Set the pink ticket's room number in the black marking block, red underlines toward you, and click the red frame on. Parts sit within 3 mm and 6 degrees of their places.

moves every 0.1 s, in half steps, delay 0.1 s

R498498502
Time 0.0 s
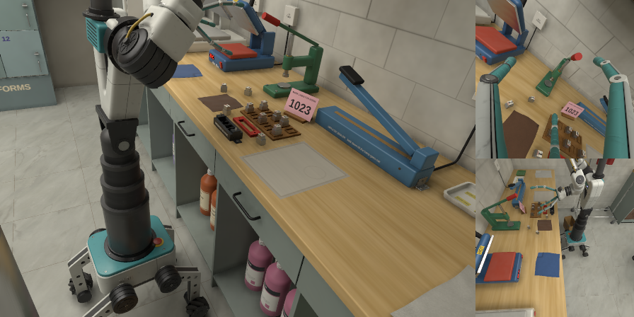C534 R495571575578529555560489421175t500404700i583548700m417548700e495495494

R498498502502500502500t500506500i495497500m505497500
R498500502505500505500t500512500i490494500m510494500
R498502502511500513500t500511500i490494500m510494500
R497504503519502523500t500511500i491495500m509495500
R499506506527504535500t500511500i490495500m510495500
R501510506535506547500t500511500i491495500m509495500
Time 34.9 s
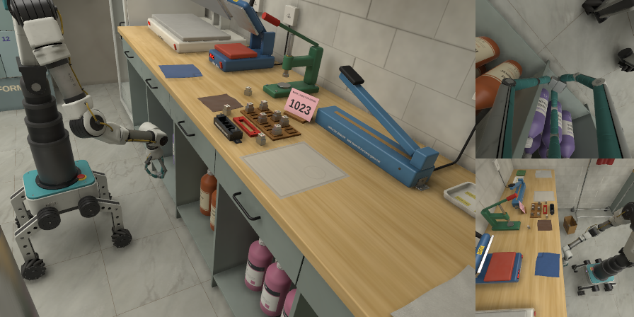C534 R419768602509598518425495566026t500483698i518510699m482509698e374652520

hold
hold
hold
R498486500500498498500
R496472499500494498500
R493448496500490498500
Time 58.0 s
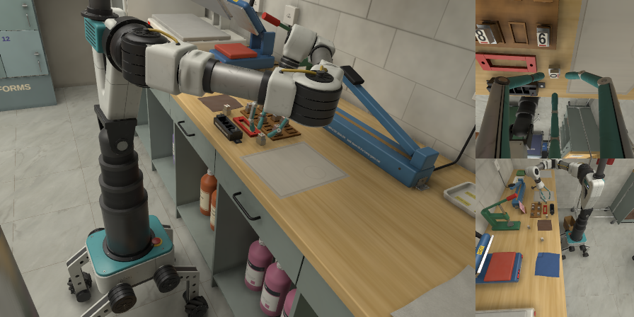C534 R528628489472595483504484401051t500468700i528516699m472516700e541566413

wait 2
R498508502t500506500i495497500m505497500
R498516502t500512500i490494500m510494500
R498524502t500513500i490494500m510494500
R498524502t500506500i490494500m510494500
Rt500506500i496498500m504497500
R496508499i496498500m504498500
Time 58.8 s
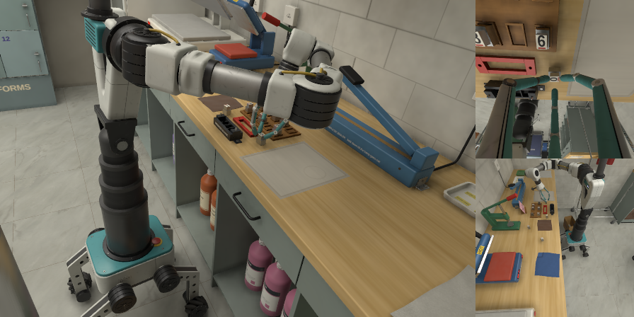C534 R528632489472595483504484401024t500481700i516509699m484509700e541567413

Rt500505498i496497498m504498498
Rt500506497i492493496m507496497
hold
Rt500507498i492493497m505497498
R498496502i493492498m503499500
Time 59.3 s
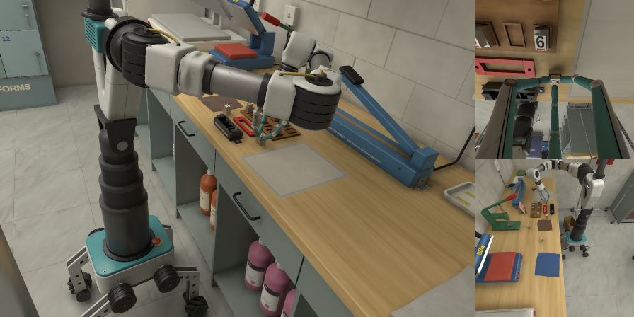C534 R528633489472595483504484401014t500484699i513510699m492505697e541568412

hold
hold
R498496502
R498484502
R498470502i494491497m502499499
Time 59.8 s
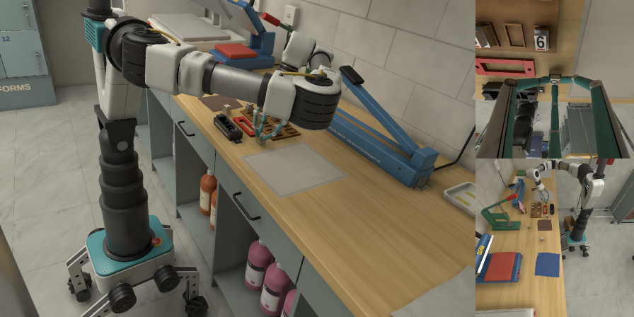C534 R528633489472595483504484401014t500485699i513510699m493504697e541568413

R495450503500504500500
R491436504500510500500
R481430510500524500500
R474434517500538500500
R462452524500558500500
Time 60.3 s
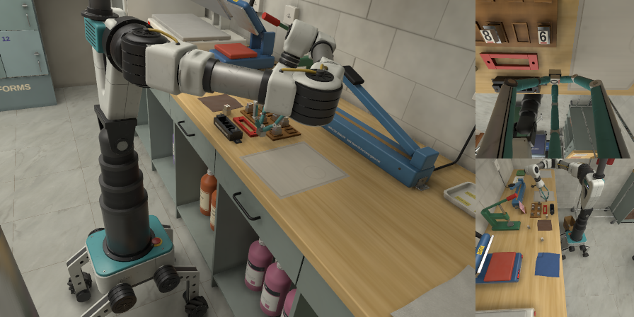C534 R527623489471595485499484401013t500484699i513509699m493504697e541565413

R453472528500572500500e491490475
R447488533500584500500e489494469
R443494534500588500500i494490497m502500499e487496466
R441498536500590500500e487500466
R439498535502592500500e485498466
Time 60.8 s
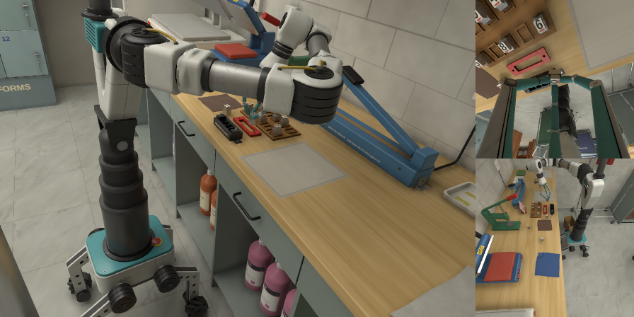C534 R518617496468595501451484414013t500484699i514509699m494504697e540563409

R438498537502592500500e487496468
R438496537502592502500e489492475
R438496537502588502500
R441498534500584502500
R450500530500570500500
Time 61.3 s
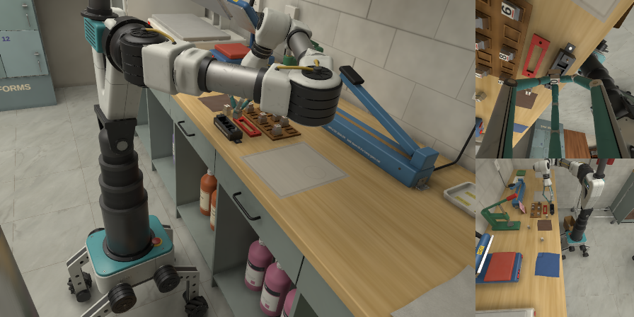C534 R506617505475595521409485462014t500484699i514509700m494505697e538561404

R460504524500556500500
R474512517500538500500
R481522510500522502500
R491526504500510502500
R496524501
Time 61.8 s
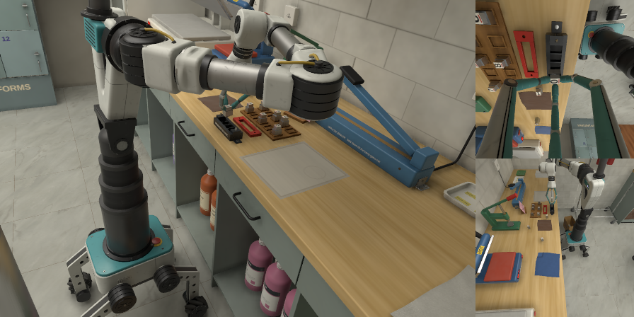C534 R499620511485595528401484500014t500484699i514509700m494505697e540560408

R498516502
hold
hold
hold
hold
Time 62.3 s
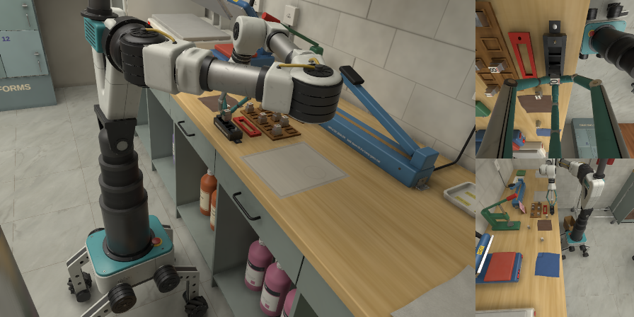C534 R499623511485595528401484501014t500484699i514509700m494505697e540561408

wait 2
R498498502498502500500
R498500502496504501500t500506499m500499500
R500502502
R498506502496502501500
R498510502t500507498i492492496
R496512501
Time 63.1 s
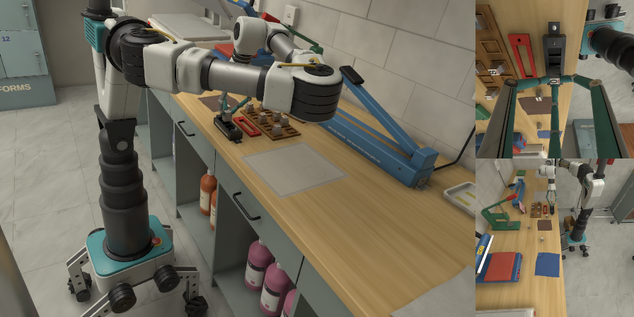C534 R499624511485595526401483503014t500484700i514508699m493504697e540562409

R498512502
R496512501
R496512501
R498512502
R498512502
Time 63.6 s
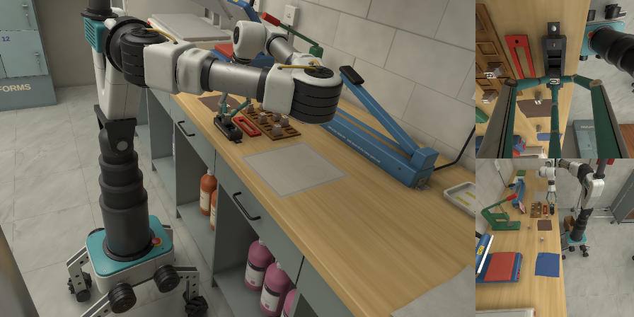C534 R499627511485595526401483503014t500484700i514508699m493504697e540563409

R498512500
R496510499
hold
hold
hold
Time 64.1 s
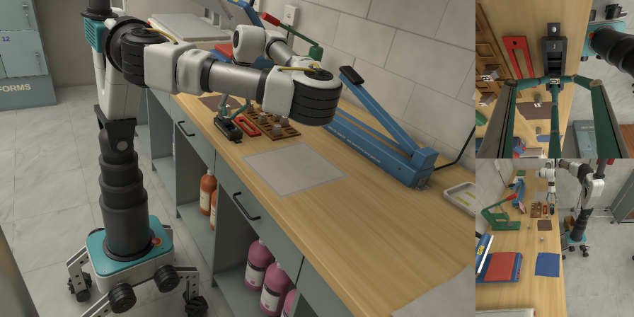C534 R499629511485595526401483503014t500484700i514508699m493504697e540564409

R498500502t500505499i495494498m500501500
Rt500502499i498498499m500501500
Rt500499500i501500500
R498496502t500499500i501500500m499500500
R498486502t500498500i501500500m498501500
R498474502t500497500i502501500m497501500
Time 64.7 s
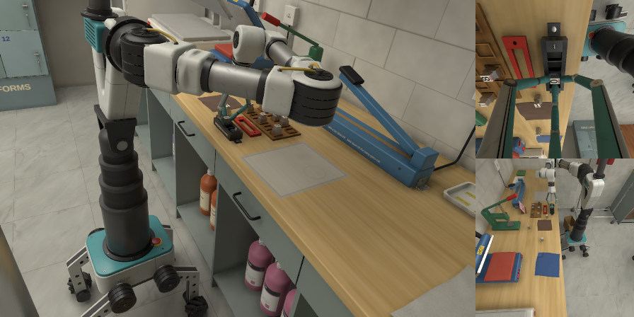C534 R499630511485595526401483503016t500482700i515510699m493505697e540564409

R495462505500496498500t500495500i505503500m492504501e500480498
R493458511503492497500t500490500i509505500m486507502
R491466521504482493500t500489500i511506500m484509502
R489478530507474489500i507503500
R486490544507464485500i503501500
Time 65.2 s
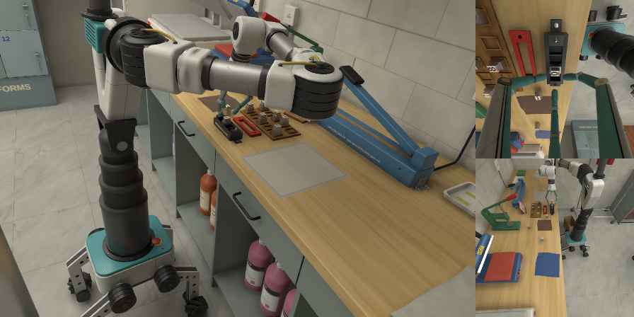C534 R499623512485595527401485499042t500471700i525515699m478513699e541561411

R483496556511454480500m498501500
R478498569512444476500
R476498579515434471500m499501500
R471498590514426466500e515488598
R472498598513420462500
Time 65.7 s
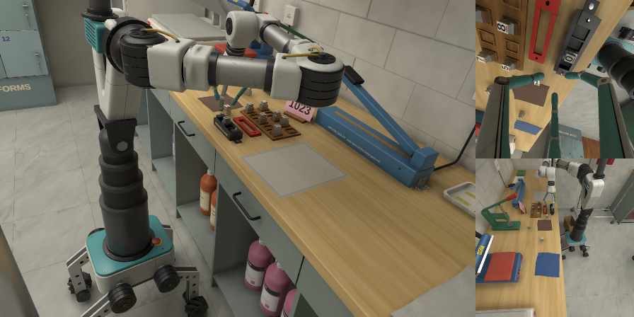C534 R496622524489595529406500465051t500468700i528516699m473516699e545560426

R471498602511418459500
R470498604509416459500
R469498602507414459500
R468498604506414456500
R468498604504414456500e479472612
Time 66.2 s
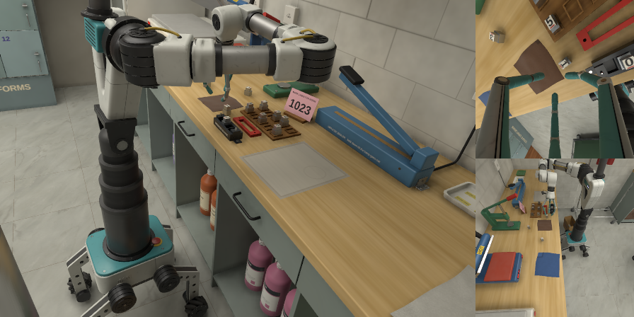C534 R491622548498595532453528416051t500468700i528516699m472516699e545555457

R470498604500416455500
R470496604498416454500
R468498604496416454500
R468498604492416455500
R468498604490416455500
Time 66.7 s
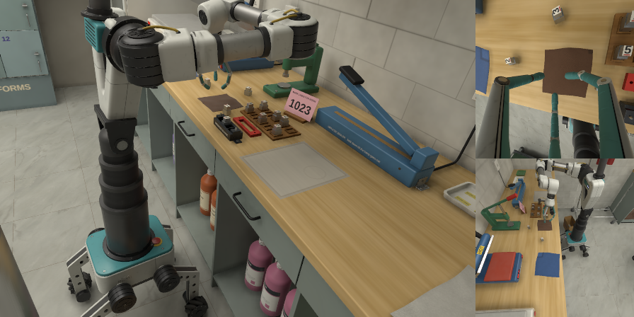C534 R486622567508594533513532406051t500468700i528516699m472516699e539550477

R470498604485416456500
R470498604485416458500
R471498600483420459500
R473498592482424461500
R475496583483432465500
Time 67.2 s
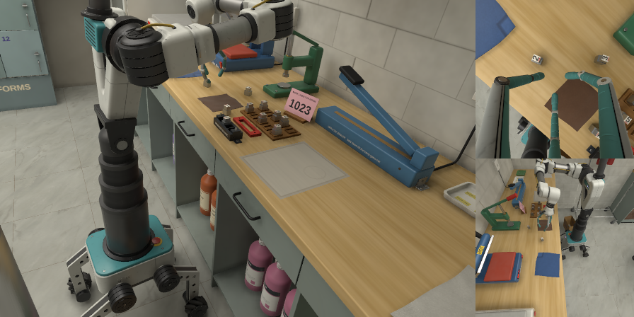C534 R480622591518593531575507435051t500468700i528516699m472516699e522544503

R478498571484440472500
R483500558485452476500
R485506548488462481500
R488514534491472486500
R490524524494480490500
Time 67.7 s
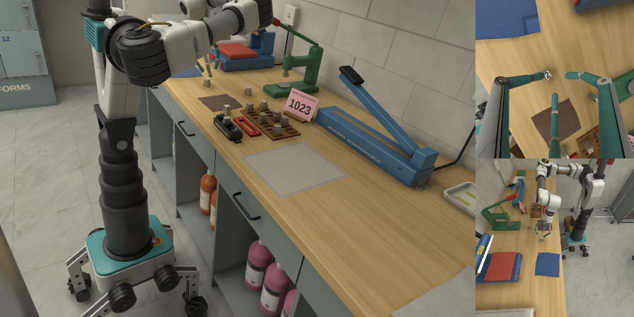C534 R477623604524593528593486466051t500468700i528516699m472516699e512543513

R495526513
R497524505
R498516500
hold
hold
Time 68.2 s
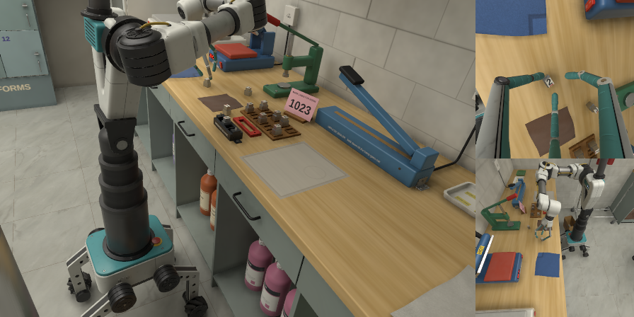C534 R476627607526593527595481475051t500468700i528516699m472516699e509546516

R498498500
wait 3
R498508502t500506500i495497500m504497500
R498518502t500512500i490494500m509494500
R498526502t500513500i490494500m510494500
R500526502t500506500i490494500m510494500
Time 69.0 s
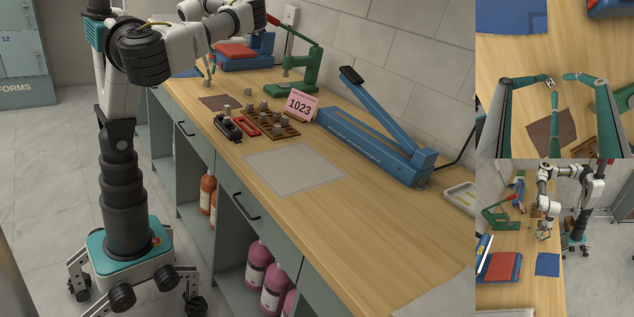C534 R476630607526593528595481475034t500478700i520512700m479512699e509547516

Rt500506500i496498500m504498500
R498508500i496498500m504498500
Rt500504499i496498499m504498499
Rt500506497i492496497m509494496
hold
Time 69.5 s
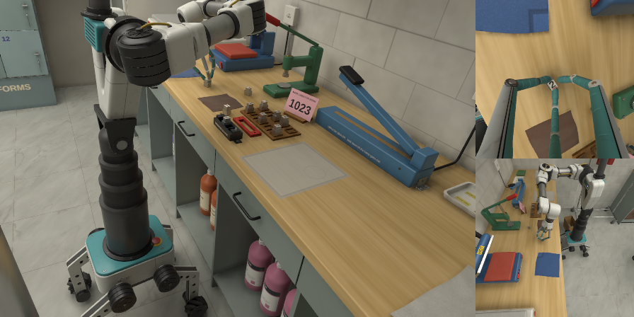C534 R476633607526593528595481475018t500484700i511507699m486510699e509548517

Rt500507498i495497498m508492497
Rm506491498
hold
Rm506490497
R498496500
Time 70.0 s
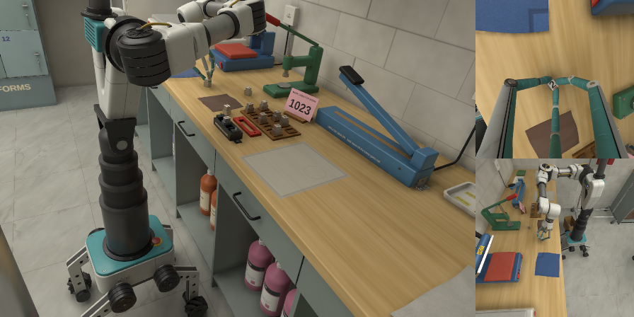C534 R476633607526593528595481475013t500485699i507504697m487510699e509548517

R498486500
R498472498500502500500
R499450494500504500500i498500500m506490497
R501434486500508500500
R504428472500516500500
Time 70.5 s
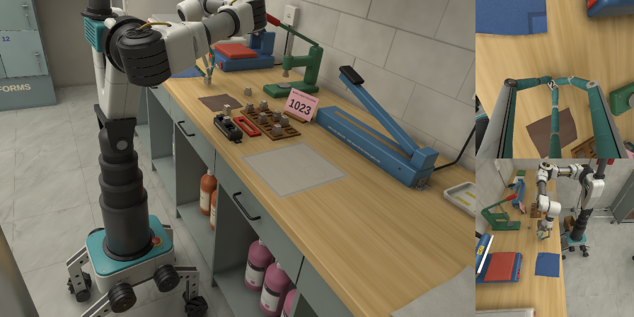C534 R477628607526593527595481473013t500484699i506504697m486509699e509547516

R509434453500524500500
R514454429500538500500
R518472410500548500500
R525488389500560500500
R531496374500570500500
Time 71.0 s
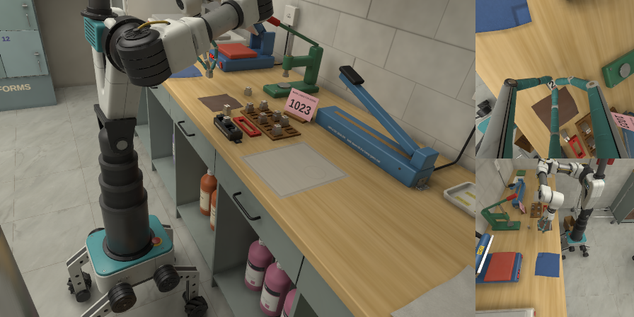C534 R480617594531593521586482452013t500484699i506504697m486509699e512538511

R533498362498576500500
R534498358498578500500e538480449
R534498358498578500500
R536498358498580500500
R537498357498580500500
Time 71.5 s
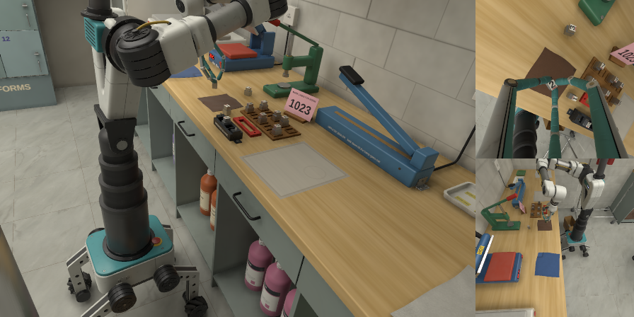C534 R488617561538593500544483412013t500484699i506504697m486509699e522533498

R537498357498580500500
R537498357498580500500i499501500m507490497
R538500359498580500500e545486408
R538500361498578500500e538468398
R537498365498576500500i499497499m508492496e535472391
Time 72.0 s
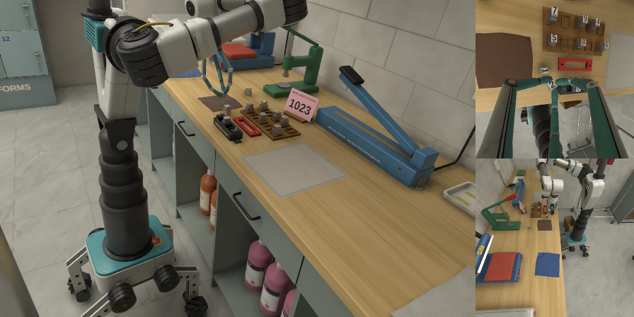C534 R496617532532593482494483402014t500484699i505505697m485508700e531533484

R532496376498568500500e535488391
R528498394498560502500i500499500m508491497e534504397
R521500415498548502500e526506412
R517504436498536500500
R509514459498524500500
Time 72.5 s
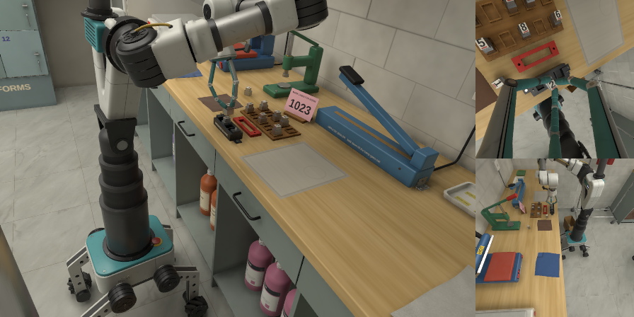C534 R502618508520593469452482414013t500484699i506504697m486509700e538529462

R505524479498514500500
R500528490i499501499
R498524498
hold
Ri499497499m508491496
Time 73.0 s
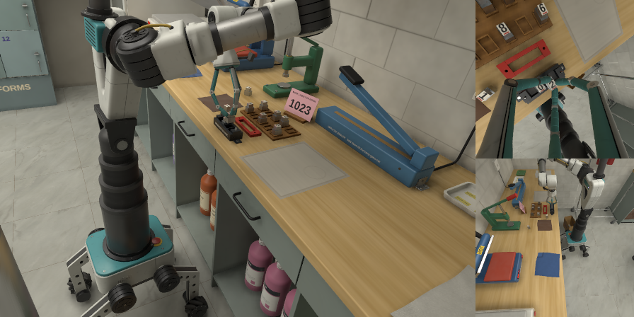C534 R503623503518593467445481419013t500484699i505505697m486509700e540532458

hold
Ri500499500
hold
hold
Ri500501500
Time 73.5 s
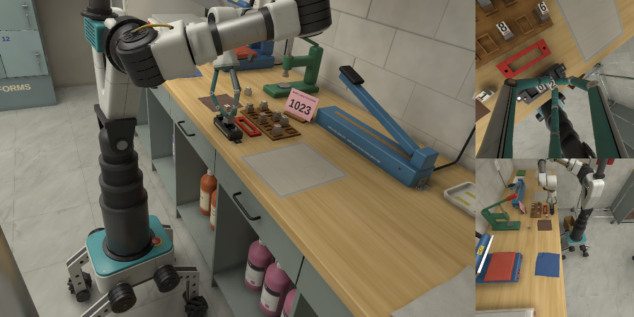C534 R503623503518593467445481419013t500484699i506504697m486509699e540533458

hold
hold
Ri499498500
R498500502502502502500
R498504502i500499500
R498508502
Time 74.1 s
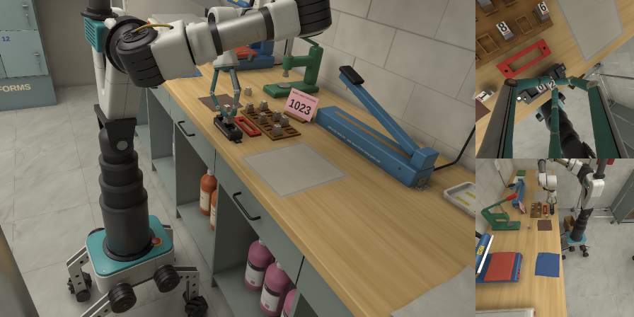C534 R503623503517593467445481419013t500484699i506504697m486509699e540533457

R498510502
R498512502
R498512502
R498514500i499501500
R496512499
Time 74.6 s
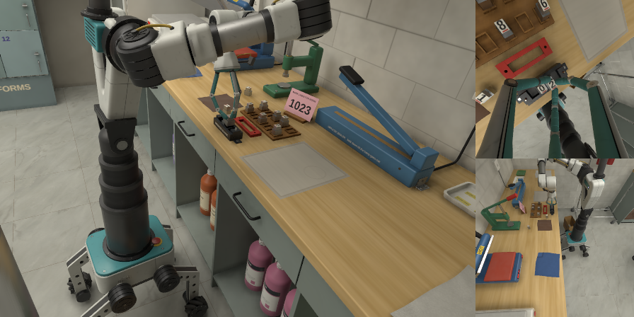C534 R503625503516593467444481419013t500484699i506504697m486509699e541534458

R496512499
R496512501
R498512502
R498510502
hold
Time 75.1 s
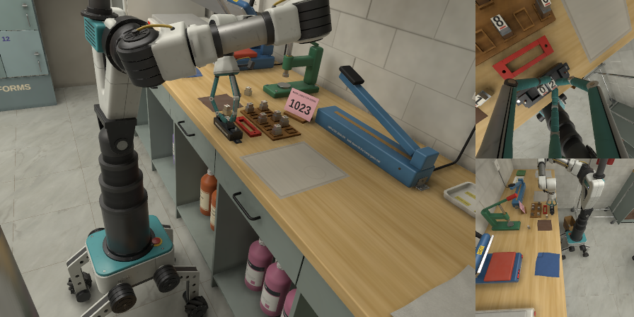C534 R503629503516593467444481419013t500484699i506505697m486509699e541536459

hold
hold
R498500502t500505499m506493498
Rt500502500m502498499
Rt500499500i501500500m499500500
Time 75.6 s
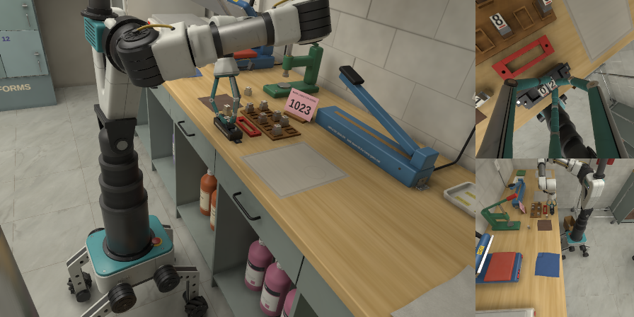C534 R503629503516593467444481419014t500484699i506505697m486509699e541537459

R496498499i501501500m499500500
R496488499t500498500i502501500m498500500
R498476502t500498500i503502500m498501500
R498462510500494500500t500494500i508504501m495503500
R501458523500486500500t500490500i514507502m491505500
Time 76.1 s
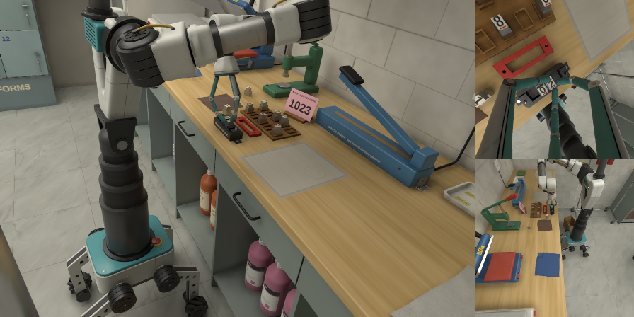C534 R503627504517593467445481419023t500479700i510508697m482511700e541535458

R503466542498472500500t500488500i516508502m489506500
R509480561498460500500i512506501m493503500
R511490587498442500500
R517496606500428500500e480490563
R517498623500418498500e476492568
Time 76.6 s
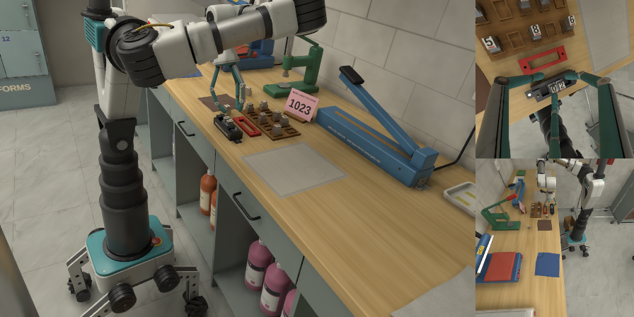C534 R506623515524593472468480407051t500468700i527516699m472516700e539533465

R521496632500412498500i501500501e479492559
R523498634500408498500
R525496635500406498500i501500500
R525498635502404498500
R527496635502404498500
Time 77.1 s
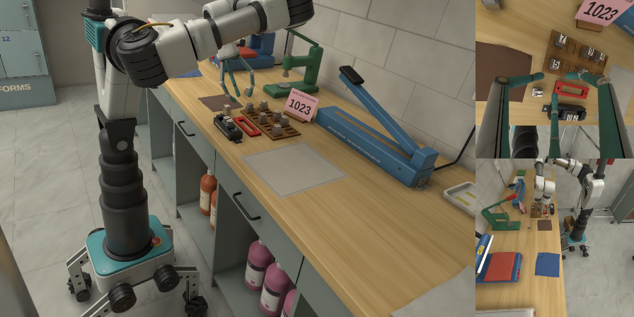C534 R512622547537593494536480409052t500468700i528516700m472516700e533533480

R527498633502404498500
R529498634502406498500
R528498629502408498500
R529496626502412498500
R524500610502424498500
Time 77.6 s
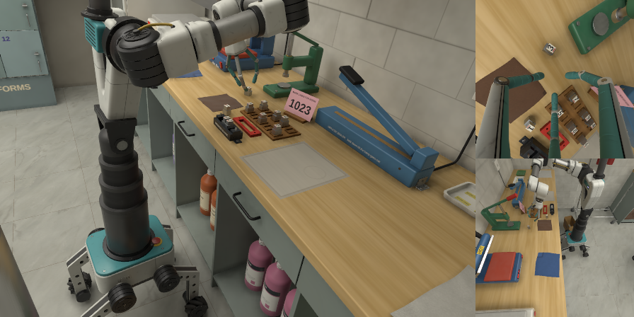C534 R518622574534593517582480446052t500468700i528516699m472516700e533536484

R522504591502436498500
R514514567502452498500
R510520545502466498500
R503526525
R499522512
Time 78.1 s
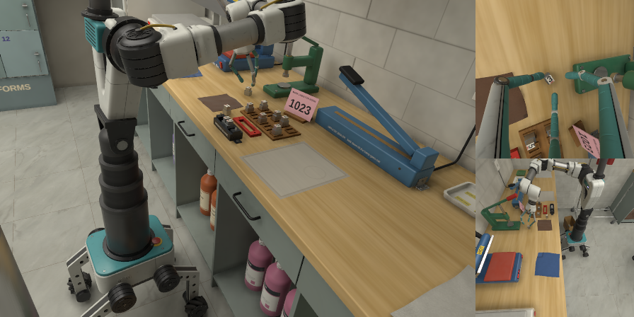C534 R522625591524592530596480483052t500468700i528516699m472516700e533545487

R497516503
hold
hold
hold
hold
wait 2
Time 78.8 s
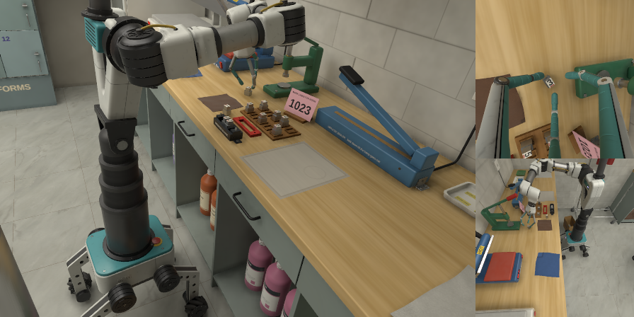C534 R522628592524592530597480483052t500468700i528516699m472516700e533546487

R498508502500498500500t500506500i495497500m505497500
R500518502t500512500i490495500m510494500
R500526500t500513500i490494500m511494500e502512500
R500524500498500502500t500511500i490494500m510494500
R498516500t500506500i496498500m505497500
Rt500501500i496498500m501500500
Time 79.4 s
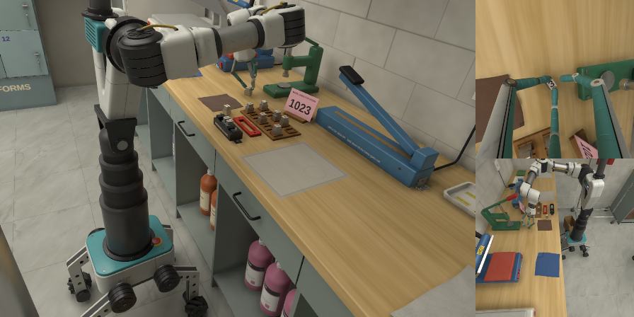C534 R522632592523593530597481484021t500483700i515508699m485510700e533548488

R498504502500500500500t500504499i496498499m505496498
Rt500508497i492496497m510493496
Rm509493496
Rt500508498i495497499m509491497
Rm507490497
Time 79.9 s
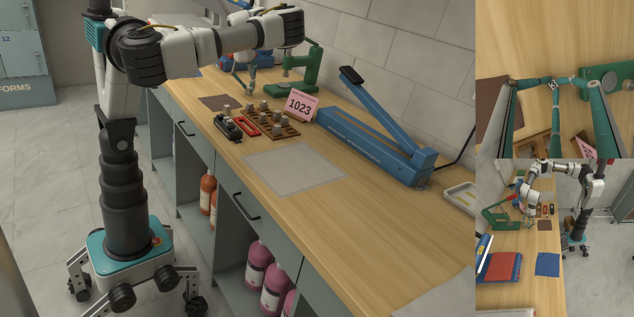C534 R522633592523593530597481484014t500485699i508505697m487511699e533548488

Ri498499499
Rm507489497
R498496500
R498486500
R498470500
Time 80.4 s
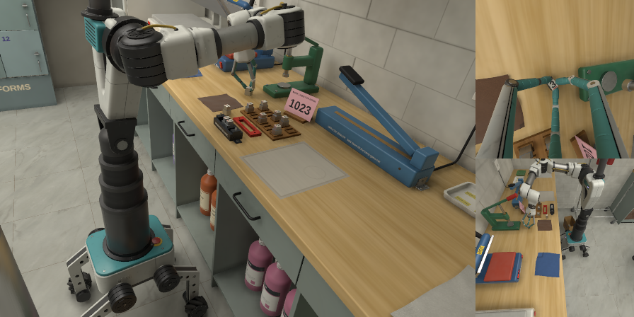C534 R522633592523593530597481484013t500485700i507504697m486510700e533548488

R497450495500504500500
R493434486500508500500i499501500m507489496
R489428469500520500500
R484434451500532500500
R482452426500548500500i500498500
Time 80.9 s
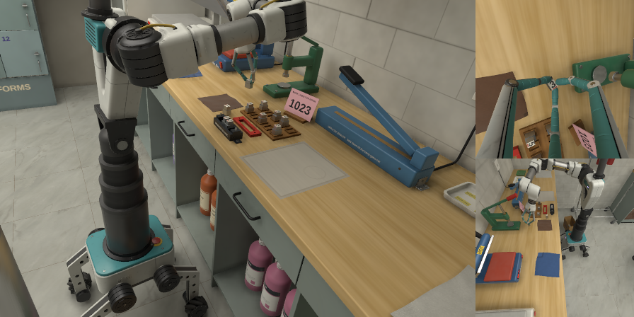C534 R521622589525593528596481478014t500485700i506505697m486509700e533543486

R478474405500562500500
R473488383498574500500
R472496371498582500500
R471498364498588500500i499501500e500466473
R472498362500592500500
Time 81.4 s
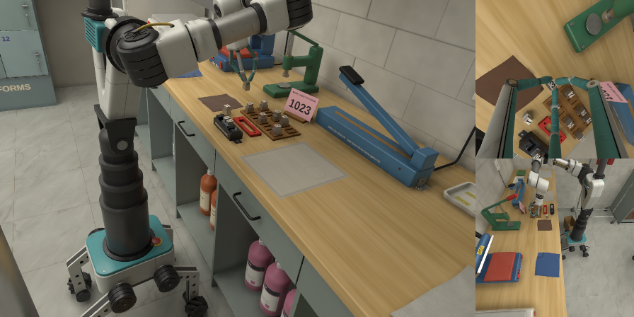C534 R517617563536593512570481431013t500485700i507504697m486509700e534532479

R472498360498592500500
R472498360498592500500i500499500
R474498361498592500500
R476498361500592500500
R476498361500592500500e518498437
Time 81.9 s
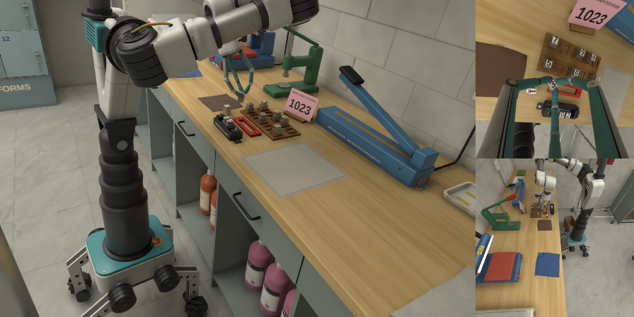C534 R512617532536592487513482403014t500485700i507504697m486509700e535529470

R476498363498590500500e520498429
R478498372498584502500e517500424
R480498387498574502500
R484500408498560500500
R487504429498546500500
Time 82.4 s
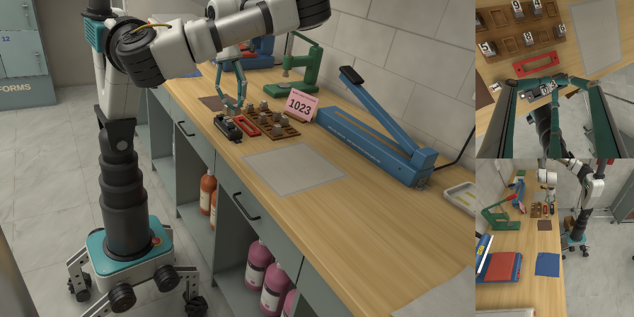C534 R507617504523593470457482411014t500485700i507504697m486509700e539529455

R490514455498530500500
R493522476500518500500
R494526488
R497524497
hold
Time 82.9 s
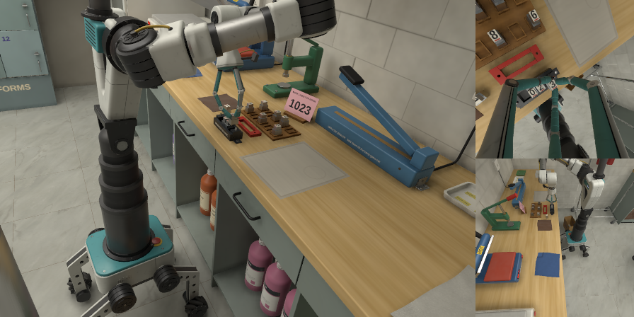C534 R506622498518593467445482418014t500485700i507504697m486509700e541532451

R498506502
hold
hold
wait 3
R498498502500500502500
R498500502501500504500
